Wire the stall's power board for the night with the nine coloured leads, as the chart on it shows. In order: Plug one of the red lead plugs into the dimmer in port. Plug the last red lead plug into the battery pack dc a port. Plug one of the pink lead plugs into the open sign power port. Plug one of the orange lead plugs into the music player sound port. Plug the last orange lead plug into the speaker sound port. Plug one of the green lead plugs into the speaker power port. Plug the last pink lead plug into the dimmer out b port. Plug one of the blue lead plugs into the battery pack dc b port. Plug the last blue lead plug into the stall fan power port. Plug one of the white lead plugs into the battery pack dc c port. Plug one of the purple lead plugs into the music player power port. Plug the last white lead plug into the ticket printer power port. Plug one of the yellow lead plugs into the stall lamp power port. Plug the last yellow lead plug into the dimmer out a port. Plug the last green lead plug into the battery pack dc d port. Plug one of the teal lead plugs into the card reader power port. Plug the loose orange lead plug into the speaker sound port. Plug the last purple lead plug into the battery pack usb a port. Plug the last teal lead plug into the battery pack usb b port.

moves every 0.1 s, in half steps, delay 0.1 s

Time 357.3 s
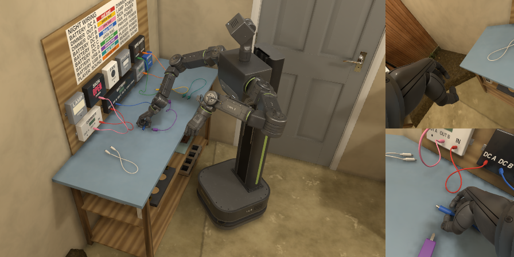C540 R440843657496593463401502514010t515523591i514555591m505537563r492534556l482532550e490773736 L511767559490599510570500572012t514478591i514443591m505464562r492466556l482467550e598729533

hold
Rt500503500i500497500
Rt500505500i501495500
hold
Ri501495500
Ri500495500
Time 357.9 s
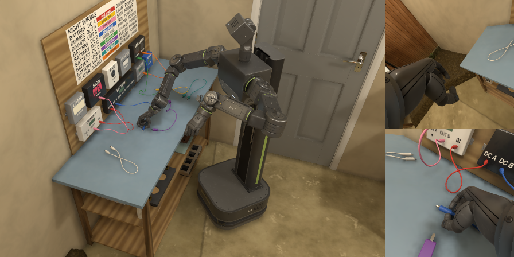C540 R439843657496593463401502514004t515527591i515551592m505537563r492534556l482532550e490773736 L511767559490599510570500572012t514478591i514443591m505464562r492466556l482467550e598729533

Rt500501500i500495500
Rt500502498i500496498
Rt502512493i503489492m500500498r500500498l500500498
Rt503520486i505482485m500500497
Rt503522485i505481484r500500497
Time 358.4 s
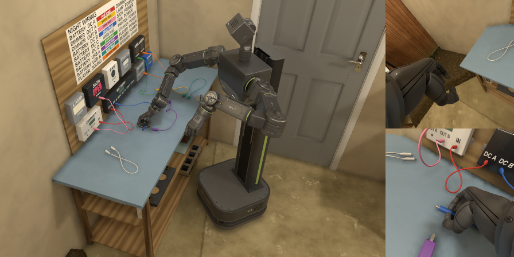C540 R439843657496593463401502514001t515528590i515548591m505537562r492534555l482532550e490773736 L511767559490599510570500572012t514478591i514443591m505464562r492466556l482467550e598729533

Rt503522486i505480485m500500497l501500498
Rt502518490i504483489m500500497r500500498
Rt501513493i503487492r500500498l501500498
Rt501511494i503488493m500500497r500500498l500500498
Rr500500498l500500498
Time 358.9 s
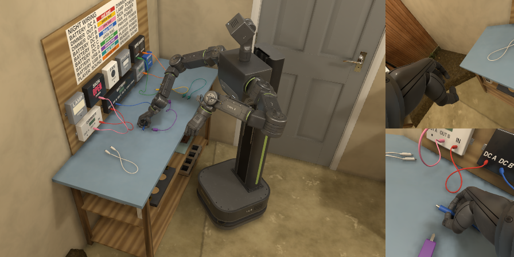C540 R439843657496593463401502514001t515529590i515548592m506537557r492533552l483533547e490773736 L511767559490599510570500572012t514478591i514443591m505464562r492466556l482467550e598729533

Rm500500497r500500498l500500498
hold
Rt500506497i501494497m500500499
Rt500501500i500499500m500500501r500500501l500500501
Rt500499500i500501500
Rt500498500i500502500
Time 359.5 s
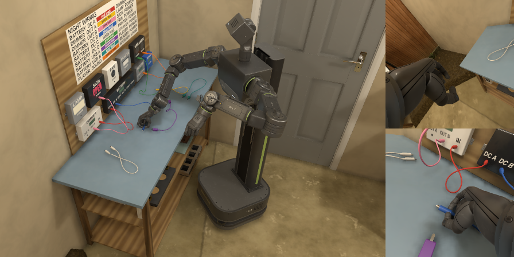C540 R439843657496593463401502514001t515528590i515548592m506537554r492533549l482533545e490773736 L511767559490599510570500572012t514478591i514443591m505464562r492466556l482467550e598729533

Rt500497500i500502500m500500501
Rt500497500i499503500
Rt500495500i499507500m500500503r500500502l500500501
Rt500497500i499506499m500500505r500500503
Rt500499500m500500505l500500501
